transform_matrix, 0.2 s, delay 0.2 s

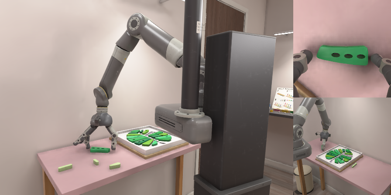R 457 332 882, -15 9 -99, 48 88 1, 113, tips 0 -69 176, 30 124 158, 0 67 178, -30 124 158. Base. Camera -535 515 1259, 91 -41 -12, -41 -91 1
matrix: -0.868 0.475 -0.146 0.457 0.468 0.880 0.086 0.332 0.169 0.006 -0.986 0.882; gripper: 0.113; thumb: 0.000 -0.069 0.176; index: 0.030 0.124 0.158; middle: 0.000 0.067 0.178; ring: -0.030 0.124 0.158
base: 0.000 0.000 0.000

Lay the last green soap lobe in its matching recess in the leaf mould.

matrix: -0.868 0.475 -0.145 0.457 0.467 0.880 0.087 0.333 0.169 0.007 -0.986 0.875; gripper: 0.114; thumb: 0.000 -0.070 0.176; index: 0.030 0.126 0.156; ring: -0.030 0.127 0.155
